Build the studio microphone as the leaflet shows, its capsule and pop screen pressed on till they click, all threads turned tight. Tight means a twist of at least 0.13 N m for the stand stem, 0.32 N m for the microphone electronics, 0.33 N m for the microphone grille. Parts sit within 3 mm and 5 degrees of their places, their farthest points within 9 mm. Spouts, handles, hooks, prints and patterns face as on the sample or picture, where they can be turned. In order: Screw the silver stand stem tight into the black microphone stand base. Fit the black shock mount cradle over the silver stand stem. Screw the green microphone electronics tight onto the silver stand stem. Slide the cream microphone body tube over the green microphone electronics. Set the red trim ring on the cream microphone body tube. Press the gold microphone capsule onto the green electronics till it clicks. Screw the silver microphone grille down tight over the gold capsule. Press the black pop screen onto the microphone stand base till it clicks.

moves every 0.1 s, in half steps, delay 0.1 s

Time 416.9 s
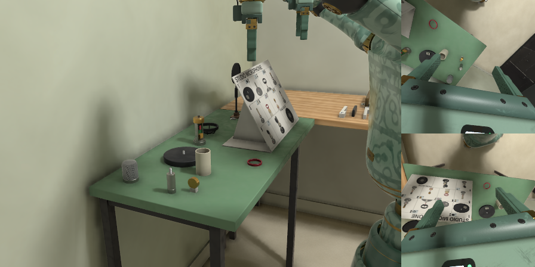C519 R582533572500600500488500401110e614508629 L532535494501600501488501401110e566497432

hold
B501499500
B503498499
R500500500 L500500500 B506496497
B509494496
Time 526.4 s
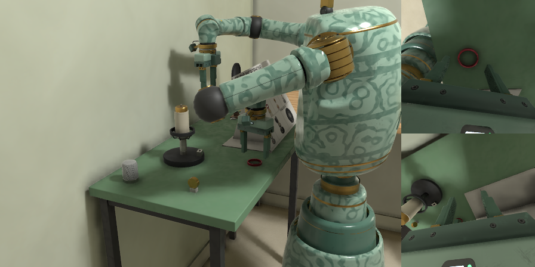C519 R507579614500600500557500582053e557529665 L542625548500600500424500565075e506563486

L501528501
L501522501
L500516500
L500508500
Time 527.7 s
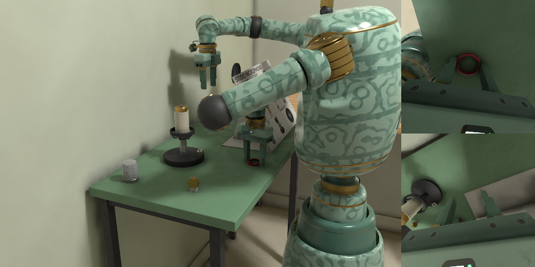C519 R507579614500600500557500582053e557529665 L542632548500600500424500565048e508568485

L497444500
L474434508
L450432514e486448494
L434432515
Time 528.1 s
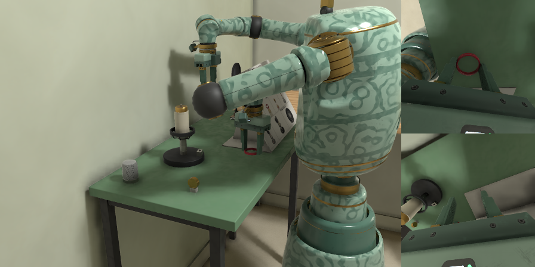C519 R507579614500600500558500582053e557529665 L538620550500600500424500565048e506560486

L432432512
L433430511
L433430511499500501500
L433430511
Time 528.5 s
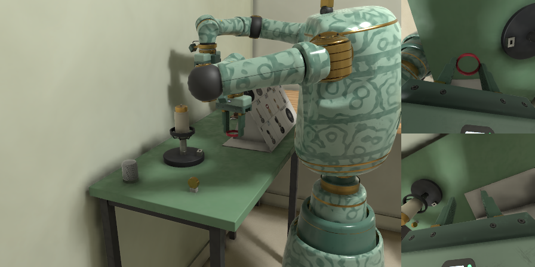C519 R507579614500600500558500582053e557529665 L523605552500600500424500565048e503548483

L433430511
L433430514
L434430515
L433430516
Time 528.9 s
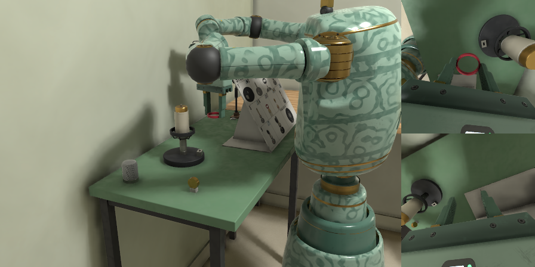C519 R507579614500600500557500582053e557529665 L508589555500600500424500565048e503537483

L432436518e499472523
L426454520
L422476522
L431498521
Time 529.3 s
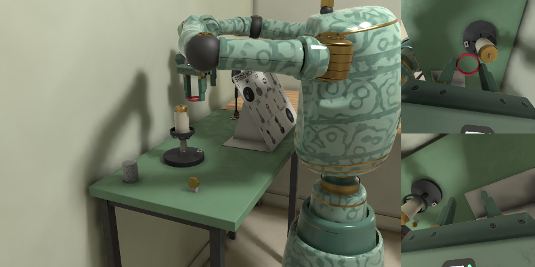C519 R507579614499600500557500582053e557529665 L492577559501600500424501565048e503530488

L449514515
L474514508
L493506501
hold
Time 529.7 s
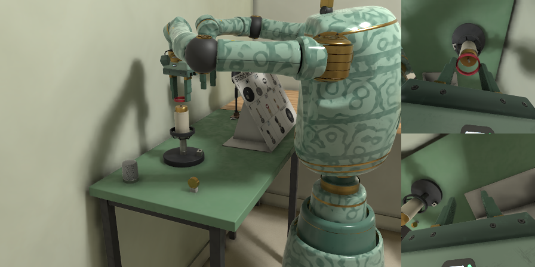C519 R507579614500600500557500582053e557529665 L482579562501600500424501565048e502532493

hold
hold
hold
L500504500
L501508501
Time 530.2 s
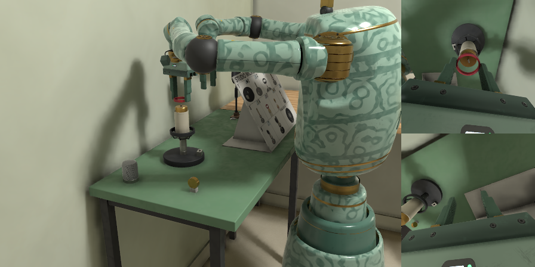C519 R507579614500600500557500582053e557529665 L482579562500600500424500565048e502533493

L501512501
L500516500499500501500
L500514500
L501512501
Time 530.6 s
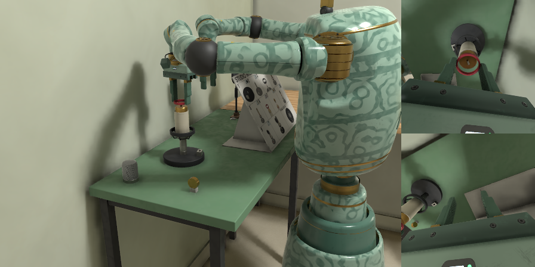C519 R507579614500600500558500582053e557529665 L482582562500600500424500565048e502534493

L501510499
L501508499
L500508500
L500508500
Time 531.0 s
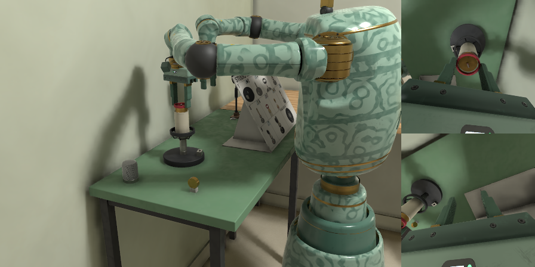C519 R507579614500600500557500582053e557529665 L482584562500600499424500565048e502536493

hold
hold
L503500500
hold
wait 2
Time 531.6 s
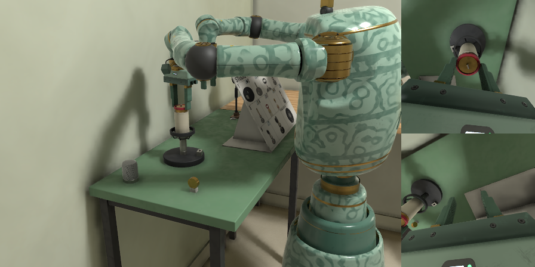C519 R507579614500600500557500582053e557529665 L482586562500600499424500565048e502537494

L500504500
L500508500
L501510499
L501508499
hold
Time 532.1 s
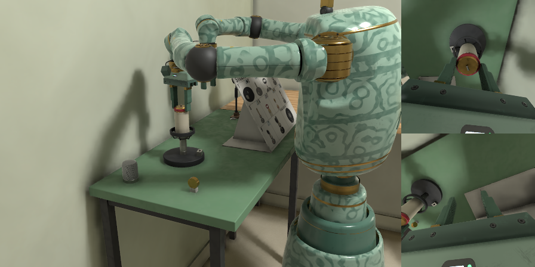C519 R507579614500600500557500582053e557529665 L482588562500600499424500565048e502538493

hold
L500502500500500500517
hold
hold
hold
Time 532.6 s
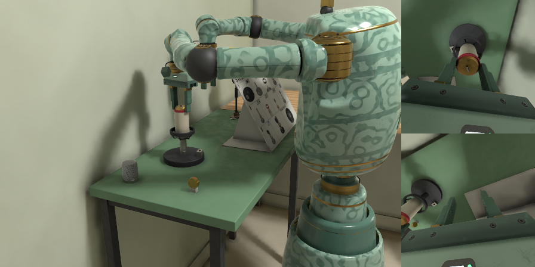C519 R507579614500600500557500582053e557529665 L482588562500600500424500565048e502538493

hold
hold
L503498500
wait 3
L500464497500498500500
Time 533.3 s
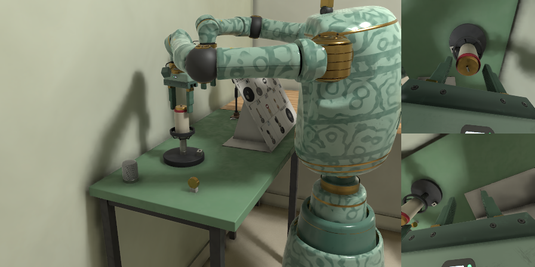C519 R507579614500600500557500582053e557529665 L482588562500600499424500565065e502539493

L503436489500496500495
L508454462500494500500
L512494431500490500500
L511528415501488499500
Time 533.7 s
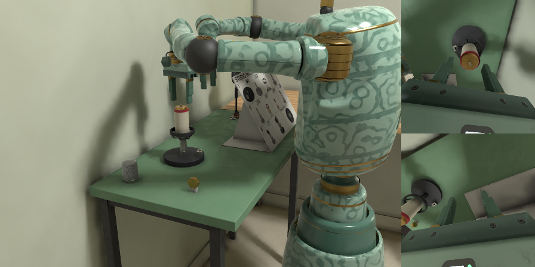C519 R507579614499600500557501582053e557529665 L483580559500600499422500563060e502532490

L512550414500488497500
L512558417499488499500
L514560418500488500500
L514562418500488500500
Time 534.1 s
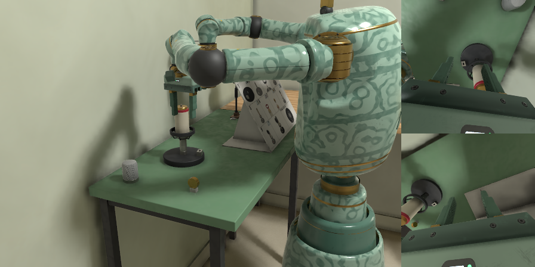C519 R507579614500600500557500582053e557529665 L485589540500600500416500555060e505538471

L512564420500488500500
L512566423500488500500
L512566423500490500500
L512562423500490500500
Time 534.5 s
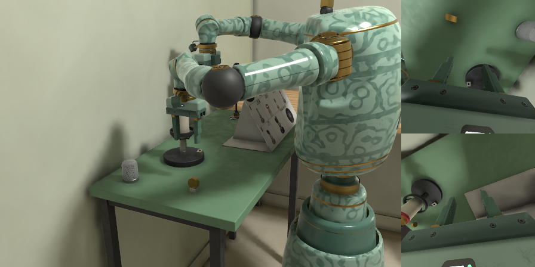C519 R507579614500600500557500582053e557529665 L488603522500600500412500547060e513546455

L511556424500488500500
L509544434500490500500
L509528445499494499500
L507514469499496499500
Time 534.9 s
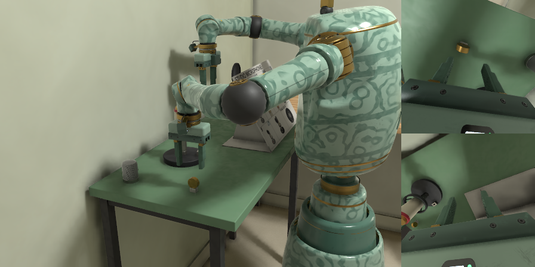C519 R507579614500600500557500582053e557529665 L490616506499600500408499540060e523551442

hold
hold
hold
L504510499500516500500
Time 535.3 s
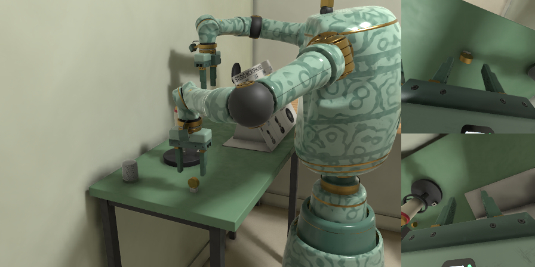C519 R507579614500600500558500582053e557529665 L491618502500600500408500538060e525551440

L509524497501528501500
L506532497501520501500
L504534499
L501532499
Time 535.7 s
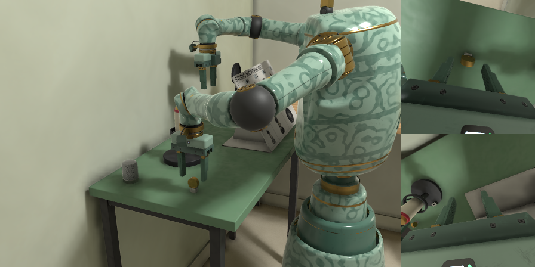C519 R507579614500600500557500582053e557529665 L492622501500600500414500550060e526553439

L500526500
L501516501
L500508500
L500504500
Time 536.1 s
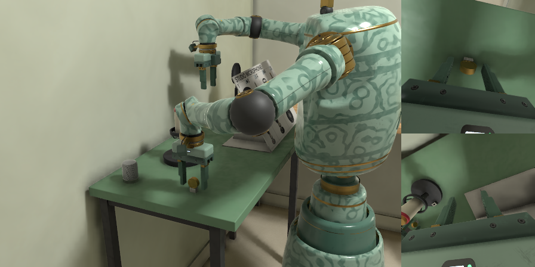C519 R507579614500600500557500582053e557529665 L492628501500600500414500551060e526556440

hold
hold
L500498500500500500464
hold
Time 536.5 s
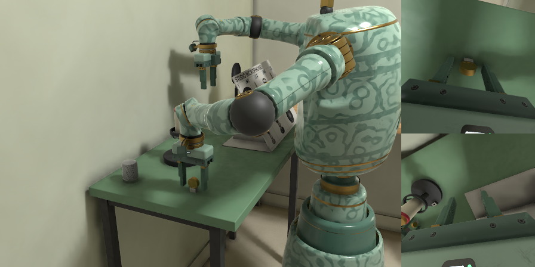C519 R507579614500600500557500582053e557529665 L492629501500600500414500550060e526556440

hold
hold
hold
hold
L501470499499504501500
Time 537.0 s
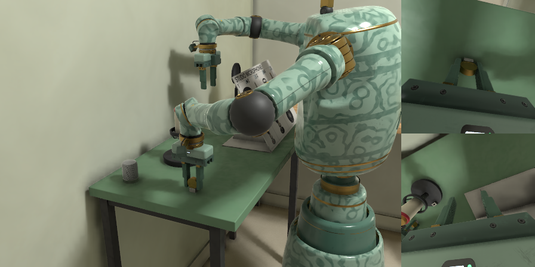C519 R507579614500600500557500582053e557529665 L492629501500600500414500551031e526556440

L501440501499510501500
L501430518500520500500
L499432537499530499500
L499438551499536499500
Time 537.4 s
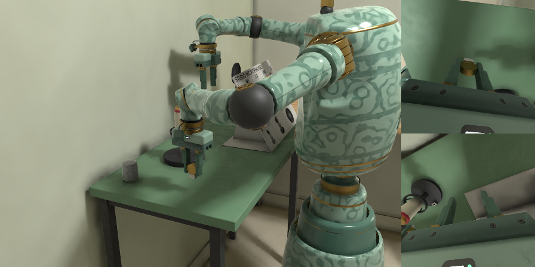C519 R507579614500600500558500582053e557529665 L492617504499600500420499560031e525552440

L497444558500536500500
L497446561500536500500
L498448562500536500500
L497448564500536500500
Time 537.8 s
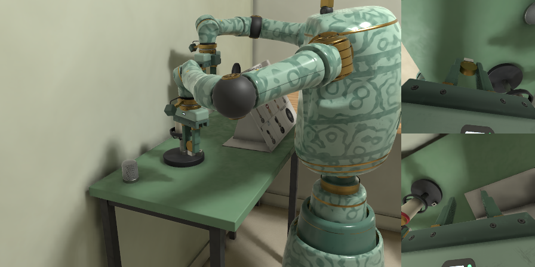C519 R507579614500600500557500582053e557529665 L491604517500600500440500580031e517549448

L497448564500536500500
L498448562500536500500
L498446559500536500500
L498444559500536500500
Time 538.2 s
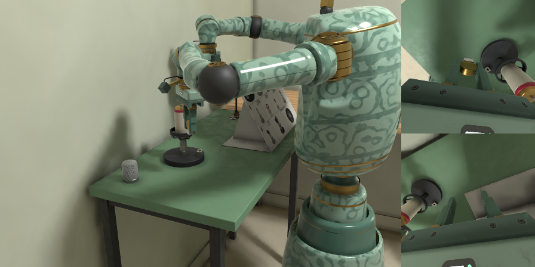C519 R507579614500600500557500582053e557529665 L490593531500600500464500593031e510544460

L497444561500536500500
L497444561500534500500
L498446559500534500500
L498450562501536501500
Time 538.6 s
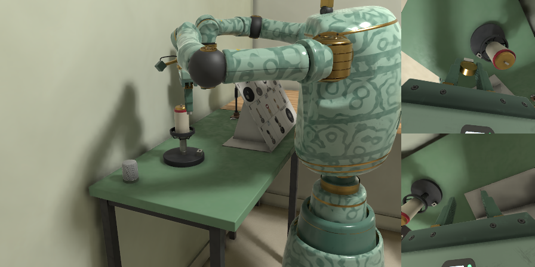C519 R507579614500600500557500582053e557529665 L489581545500600500491500600031e505537474

L498458565501536501500
L497478564499532501500
L497500555499526501500
L499506531501514501500
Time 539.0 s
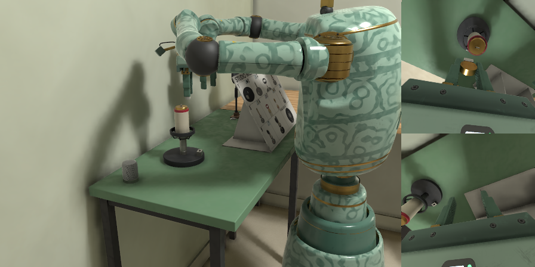C519 R507579614500600500557500582053e557529665 L488574559500600499517501599031e502533488

hold
L501500499
L501498499500500500500
L499500501
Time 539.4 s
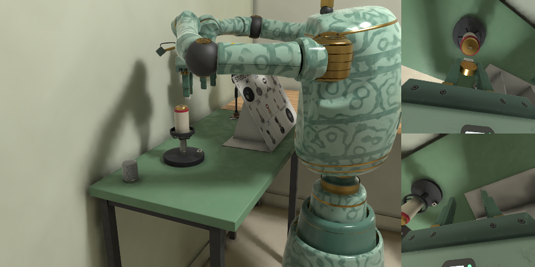C519 R507579614500600500557500582053e557529665 L488575561500600500521500598031e502534492

L486502502501500499500
L474506502503498497500
L474510502503498497500
L480514502503498497500
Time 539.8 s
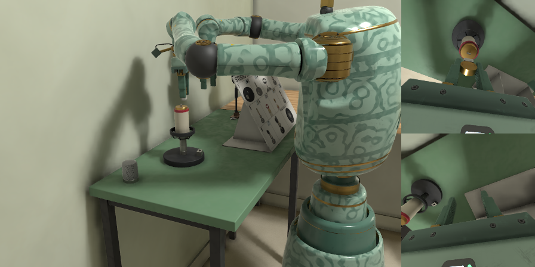C519 R507579614500600500558500582053e557529665 L484576562501600501520499598031e502535493

L490512501
L497510500
L501508501
L501508501
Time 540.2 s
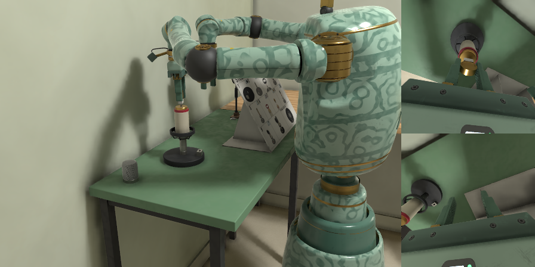C519 R507579614500600500557500582053e557529665 L482579562502600502519498598031e502538494

L501508499
L501508499
hold
hold
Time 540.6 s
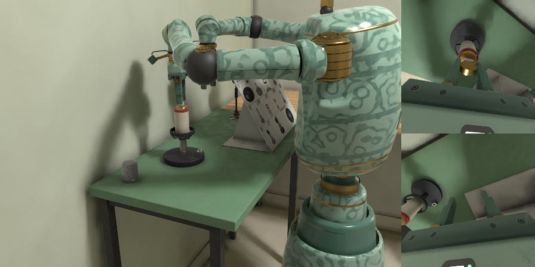C519 R507579614500600500557500582053e557529665 L482581562502600502520498598031e502540494

hold
L500502500
L500504500
L501506501
L501510501
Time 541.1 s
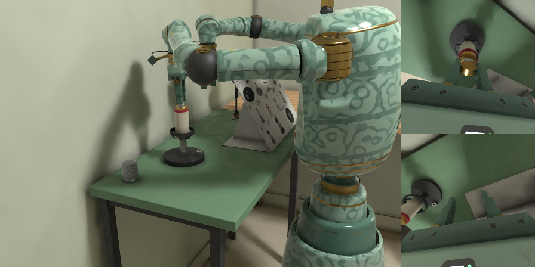C519 R507579614499600500557500582053e557529665 L482581562502600502519498598031e502540494

L501514501
L501516501
L501520501
L501524501
L501528501
L501530501501500499500
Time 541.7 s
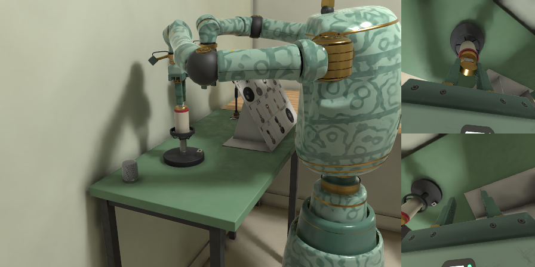C519 R507579614499600500557500582053e557529665 L482581562501600502519498598031e502540494

hold
L500532500
hold
hold
L500522500e501520501
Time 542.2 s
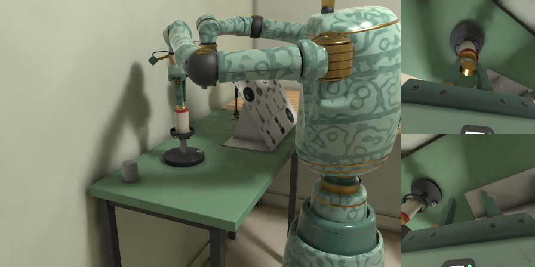C519 R508579614499600500557500582053e557529665 L482581562501600503519497598031e502541493

L500514500
L503506500
L503498500
hold
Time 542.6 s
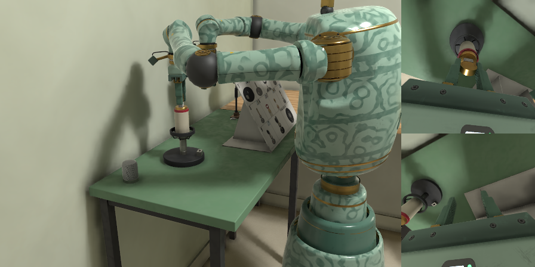C519 R507579614500600500558500582053e557529665 L482581562501600503519497598031e502541493

L503496500
hold
hold
L503496500499500499516
hold
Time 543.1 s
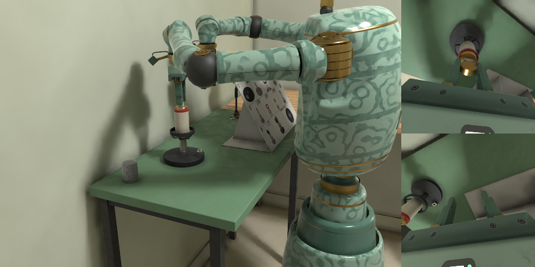C519 R507579614500600500557500582053e557529665 L482581562501600503519497598031e502541493

hold
hold
hold
hold
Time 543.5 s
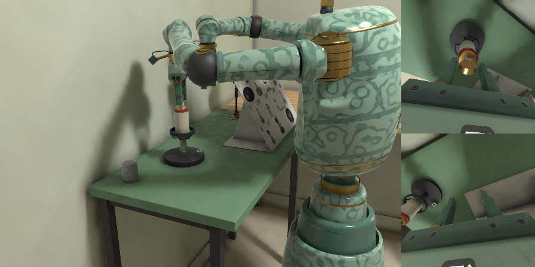C519 R507579614500600500558500582053e557529665 L483581562502600502519498598047e502541494

L500500500
hold
L501482499
L501450499500496500500
L484438501500490500535
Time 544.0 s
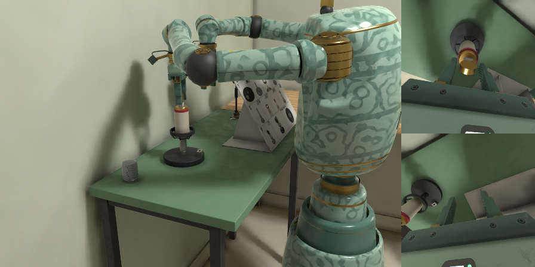C519 R507579614500600500557500582053e557529665 L482579562502600502519498598047e502540494

L456450506499482501500
L433484502499476501500
L424522492500472500500
L424548481501472501500
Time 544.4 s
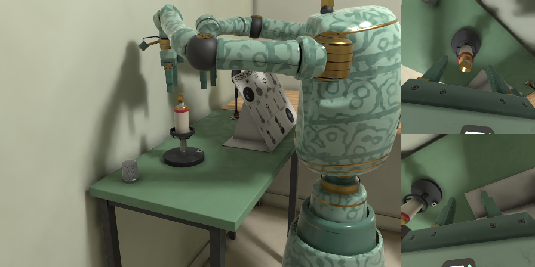C519 R507579614499600500558500582053e557529665 L474570562502600502507498600082e502532498

L426560474500472503500
L430564467500472503500
L439568461500474503500
L448570453499474501500
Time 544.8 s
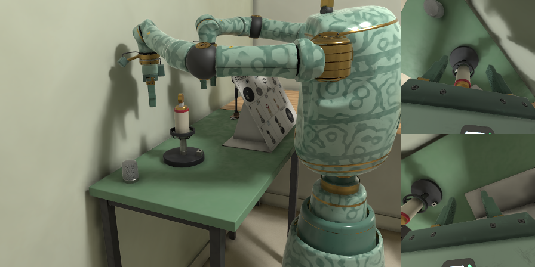C519 R507579614499600500557500582053e557529665 L458582557501600502486498599082e503539501

L455570443499472501500
L465570437499472501500
L474568431499472501500
L479564429500474503500
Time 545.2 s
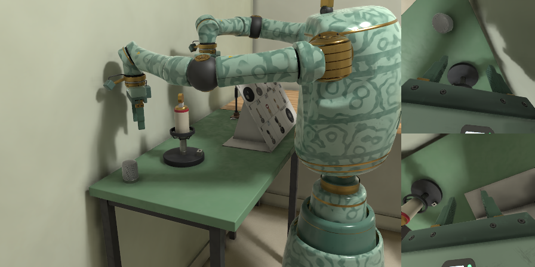C519 R507579614499600500557500582053e557529665 L448597545501600501465500594082e503546499

L481560427500474503500
L485548432499476501500
L490532440499482501500
L494516459500488500500
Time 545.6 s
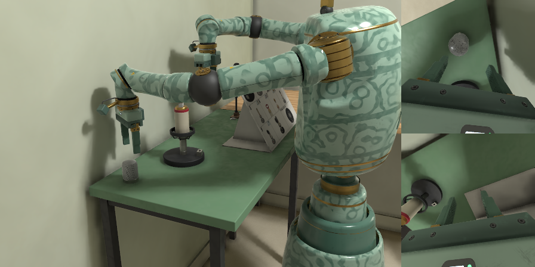C519 R507579614500600500557500582053e557529665 L444610530500600500448500585082e504553490

hold
hold
L501498501
hold
